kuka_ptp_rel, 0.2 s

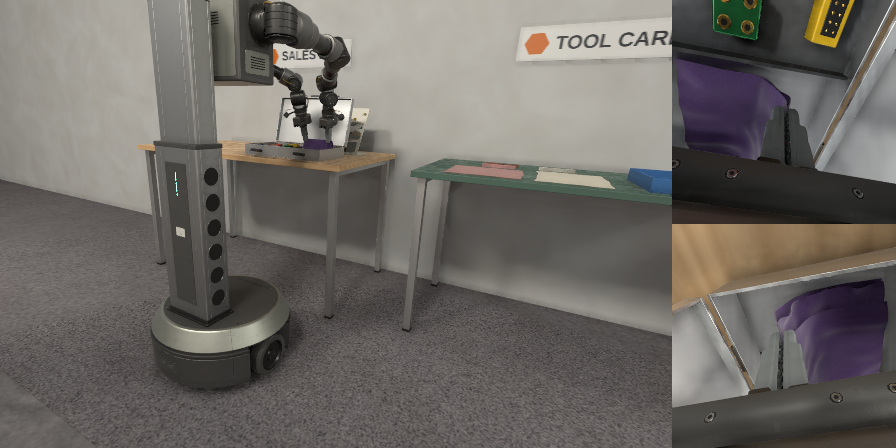R joints 88 2 -121 54 -51 8 56, 682 -84 892, 22 10 -97, -97 -4 -22, 2. L joints 89 -2 -124 53 -50 9 65, 678 58 893, 23 -8 -97, 97 4 22, 2. Torso joints 804. Base. Camera -963 -1070 1007, 84 47 -28, 50 -87 4

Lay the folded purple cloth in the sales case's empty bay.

R: PTP_REL {A1 -4.27, A2 -3.43, A3 -2.26, A4 -10.25, A5 2.92, A6 2.63, A7 -3.84}
R: GRIP(0.0)
L: PTP_REL {A1 -4.52, A2 -3.34, A3 -2.59, A4 -10.11, A5 2.69, A6 2.12, A7 -3.49}
L: GRIP(0.0)
